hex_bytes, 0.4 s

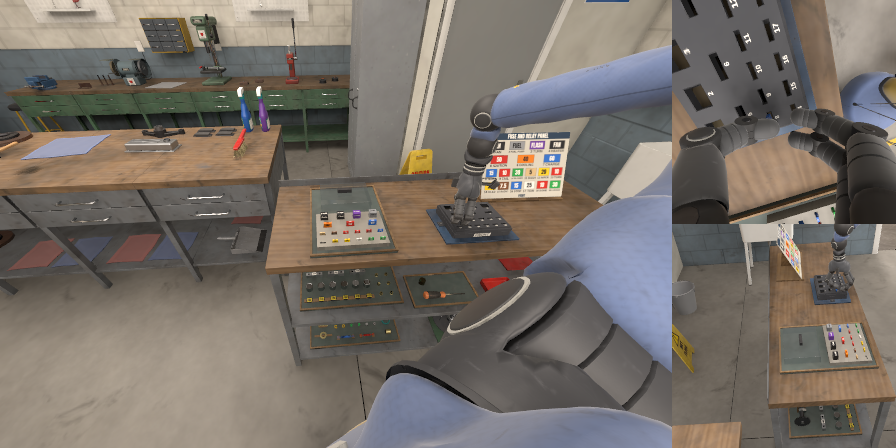R 428 543 665, 1 100 -8, -29 -7 -95, 11, tips 0 -17 157, 15 16 160, -15 16 160. Base. Head -37 40. Camera 612, 0 65 76, 100 0 0

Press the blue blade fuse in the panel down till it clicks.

7FE7EE87A800800800EA68007F3802800800800800800800800800800800800
